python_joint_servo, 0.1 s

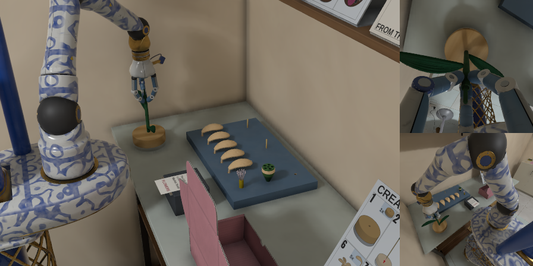R joints -69 31 -27 104 18 50 127, 367 338 184, 0 0 -100, -7 -100 0, 8, tips 0 -13 146, 10 5 147, -10 6 147. Torso joints 583. Base. Camera 23 -1288 958, 27 83 -49, 94 -34 -4
arm.servo_j([-1.200, 0.536, -0.475, 1.807, 0.314, 0.876, 2.222])
arm.gripper.move(0.008)
arm.move_thumb(0.000, -0.013, 0.146)
arm.move_index(0.010, 0.005, 0.147)
arm.move_middle(-0.010, 0.006, 0.147)
torso.move(0.583)
base.move(0.000, 0.000, 0.000)

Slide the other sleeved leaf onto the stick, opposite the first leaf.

arm.servo_j([-1.213, 0.539, -0.494, 1.806, 0.326, 0.879, 2.293])
arm.gripper.move(0.000)
arm.move_thumb(0.000, -0.009, 0.145)
arm.move_index(0.005, 0.003, 0.144)
arm.move_middle(-0.005, 0.002, 0.144)
